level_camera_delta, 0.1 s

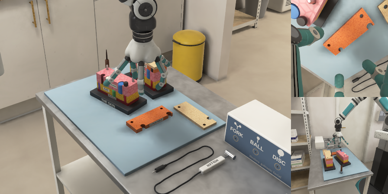R -9 641 1079, 0 100 2, 51 1 -86, 84, tips 0 -51 147, 113 -36 129, 29 40 146, -30 40 146, -109 -35 132. Base. Camera 793, 0 54 84, 100 0 0

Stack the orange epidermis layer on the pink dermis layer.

R516523486499488500502t500500500i500500500m500501500r499501500l496499496
